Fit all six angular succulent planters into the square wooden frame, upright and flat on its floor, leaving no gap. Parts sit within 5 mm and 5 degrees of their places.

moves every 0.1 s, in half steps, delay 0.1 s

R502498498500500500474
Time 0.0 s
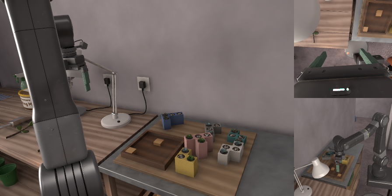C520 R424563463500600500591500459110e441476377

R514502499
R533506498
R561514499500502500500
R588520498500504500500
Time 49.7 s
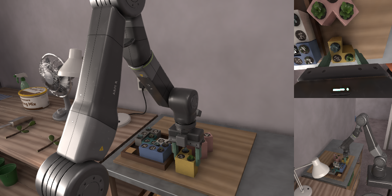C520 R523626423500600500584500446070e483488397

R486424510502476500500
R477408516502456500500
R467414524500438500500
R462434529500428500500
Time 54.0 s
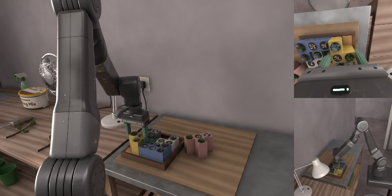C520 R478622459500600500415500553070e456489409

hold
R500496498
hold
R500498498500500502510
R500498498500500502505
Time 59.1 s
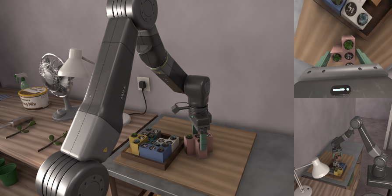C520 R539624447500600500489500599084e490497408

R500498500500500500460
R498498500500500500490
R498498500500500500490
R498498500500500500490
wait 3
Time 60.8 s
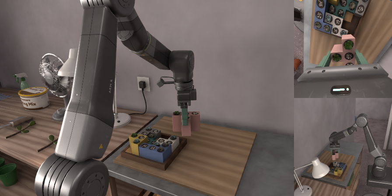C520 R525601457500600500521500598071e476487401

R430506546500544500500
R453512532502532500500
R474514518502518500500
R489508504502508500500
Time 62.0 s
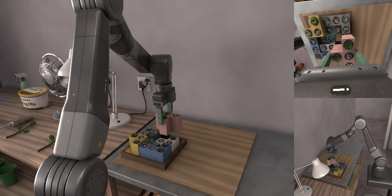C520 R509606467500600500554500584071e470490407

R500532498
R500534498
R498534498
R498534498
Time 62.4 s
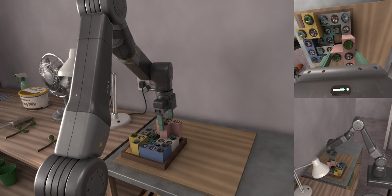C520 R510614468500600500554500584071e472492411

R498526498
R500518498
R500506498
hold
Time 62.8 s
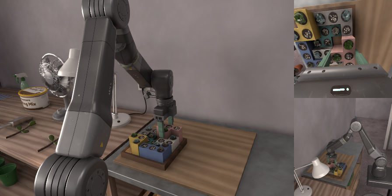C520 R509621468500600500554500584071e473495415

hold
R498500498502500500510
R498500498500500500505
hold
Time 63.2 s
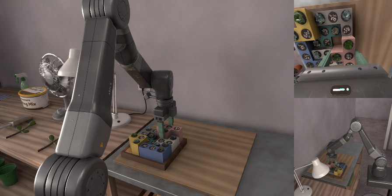C520 R509621467500600501554500584071e473495415

hold
R500500498502500500500
hold
hold
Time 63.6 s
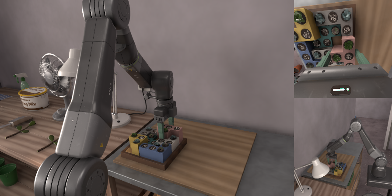C520 R510621467500600501554500584076e473495415

hold
R498480500
R498460500
R500434498
R499416496
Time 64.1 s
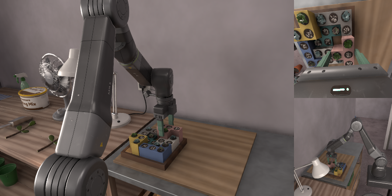C520 R509617468500600501554500584076e472494413

R493406484498500500500
R485412473
R479430461
R476452455
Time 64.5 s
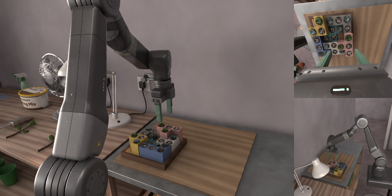C520 R508599465500600500554500584076e468486401

R481472460
R487482471
R493492484
hold
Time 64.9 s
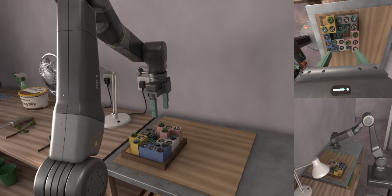C520 R504592457500600500554500584076e464481392

hold
hold
hold
hold
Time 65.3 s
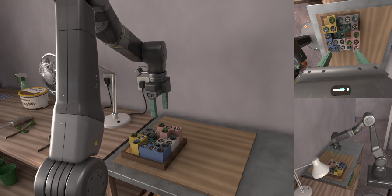C520 R504591456500600500554500584076e464481391

hold
hold
hold
hold
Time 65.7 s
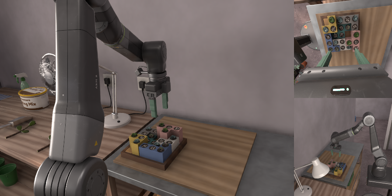C520 R504591456500600500554500584076e464481391

hold
hold
hold
hold
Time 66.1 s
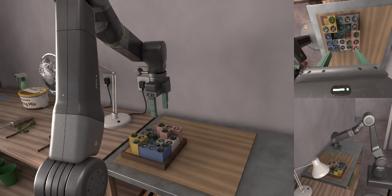C520 R504591456500600500554500584076e464481391

done
